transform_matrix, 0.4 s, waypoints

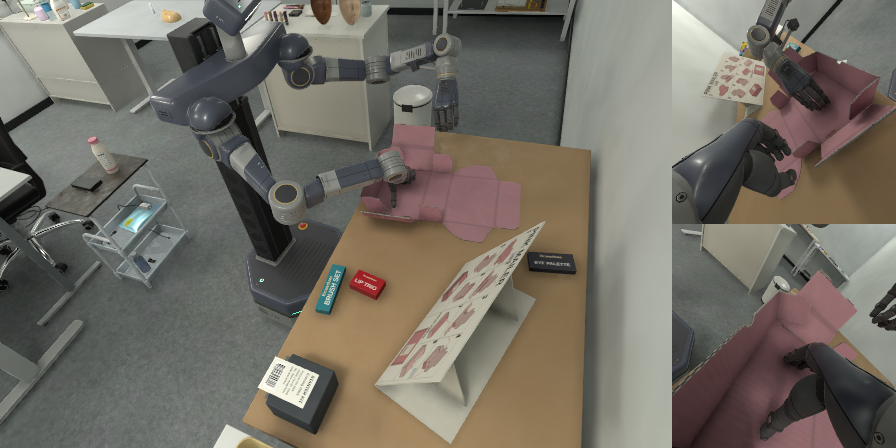R 514 43 796, 1 2 -100, -18 98 2, 96, tips 15 -9 124, 21 103 125, 4 104 125, -13 104 121, -28 102 103. L 587 261 932, 16 2 -99, -15 99 -1, 20, tips 15 -29 124, 21 -65 126, 4 -65 125, -12 -65 122, -27 -67 109. Base. Camera 906 -851 1694, -41 55 -72, 87 48 -13
right matrix: -0.984 -0.177 0.010 0.514 -0.177 0.984 0.018 0.043 -0.013 0.016 -1.000 0.796; gripper: 0.096; thumb: 0.015 -0.009 0.124; index: 0.021 0.103 0.125; middle: 0.004 0.104 0.125; ring: -0.013 0.104 0.121; little: -0.028 0.102 0.103
left matrix: -0.975 -0.154 0.163 0.587 -0.153 0.988 0.019 0.261 -0.164 -0.006 -0.986 0.932; gripper: 0.020; thumb: 0.015 -0.029 0.124; index: 0.021 -0.065 0.126; middle: 0.004 -0.065 0.125; ring: -0.012 -0.065 0.122; little: -0.027 -0.067 0.109
base: 0.000 0.000 0.000

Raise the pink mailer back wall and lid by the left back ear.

right matrix: -0.985 -0.175 0.008 0.514 -0.175 0.984 -0.034 0.042 -0.002 -0.035 -0.999 0.782; thumb: 0.015 -0.010 0.123; middle: 0.001 0.110 0.126; ring: -0.012 0.104 0.121
left matrix: -0.976 -0.136 0.168 0.621 -0.134 0.991 0.025 0.223 -0.170 0.002 -0.985 0.894; gripper: 0.021; thumb: 0.014 -0.029 0.124; ring: -0.012 -0.066 0.122
